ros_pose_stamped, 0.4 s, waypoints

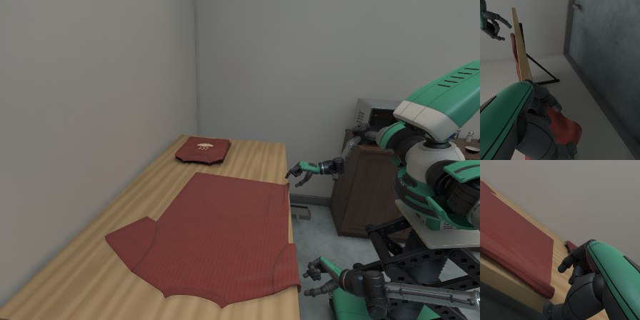R 515 -212 840, 60 0 -80, 80 -1 60, 32, tips 15 14 125, 15 78 125, 6 44 74, -10 40 66, -22 39 60. L 483 290 748, 76 -1 -65, 3 100 2, 33, tips 15 -14 124, 15 -80 125, 6 -44 74, -10 -40 66, -22 -39 60. Base. Camera 653 891 1434, 10 -90 -42, -99 -13 4
right_pose: {position: {x: 0.5152, y: -0.2123, z: 0.8398}, orientation: {x: 0.674, y: 0.668, z: 0.224, w: 0.224}}
right_gripper: {position: 0.0324}
right_thumb: {thumb_x: 0.0148, thumb_y: 0.0135, thumb_z: 0.1247}
right_index: {index_x: 0.0150, index_y: 0.0781, index_z: 0.1255}
right_middle: {middle_x: 0.0060, middle_y: 0.0436, middle_z: 0.0742}
right_ring: {ring_x: -0.0098, ring_y: 0.0400, ring_z: 0.0663}
right_little: {little_x: -0.0216, little_y: 0.0393, little_z: 0.0599}
left_pose: {position: {x: 0.4830, y: 0.2899, z: 0.7481}, orientation: {x: 0.019, y: 0.907, z: 0.002, w: 0.421}}
left_gripper: {position: 0.0329}
left_thumb: {thumb_x: 0.0148, thumb_y: -0.0138, thumb_z: 0.1245}
left_index: {index_x: 0.0152, index_y: -0.0798, index_z: 0.1252}
left_middle: {middle_x: 0.0061, middle_y: -0.0435, middle_z: 0.0742}
left_ring: {ring_x: -0.0097, ring_y: -0.0403, ring_z: 0.0659}
left_little: {little_x: -0.0216, little_y: -0.0390, little_z: 0.0596}
base: {forward: 0.0000, left: 0.0000, turn_left: 0.000}

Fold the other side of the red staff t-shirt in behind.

right_pose: {position: {x: 0.5116, y: -0.2138, z: 0.8314}, orientation: {x: 0.659, y: 0.655, z: 0.260, w: 0.262}}
right_gripper: {position: 0.0237}
right_thumb: {thumb_x: 0.0148, thumb_y: 0.0189, thumb_z: 0.1247}
right_index: {index_x: 0.0151, index_y: 0.0714, index_z: 0.1255}
right_middle: {middle_x: 0.0060, middle_y: 0.0438, middle_z: 0.0741}
right_ring: {ring_x: -0.0099, ring_y: 0.0401, ring_z: 0.0663}
right_little: {little_x: -0.0214, little_y: 0.0394, little_z: 0.0593}
left_pose: {position: {x: 0.4877, y: 0.2887, z: 0.7430}, orientation: {x: 0.027, y: 0.902, z: 0.006, w: 0.430}}
left_gripper: {position: 0.0333}
left_thumb: {thumb_x: 0.0148, thumb_y: -0.0135, thumb_z: 0.1245}
left_index: {index_x: 0.0153, index_y: -0.0800, index_z: 0.1260}
left_middle: {middle_x: 0.0062, middle_y: -0.0437, middle_z: 0.0741}
left_ring: {ring_x: -0.0098, ring_y: -0.0396, ring_z: 0.0660}
left_little: {little_x: -0.0206, little_y: -0.0393, little_z: 0.0596}
base: {forward: -0.0002, left: 0.0000, turn_left: 0.000}
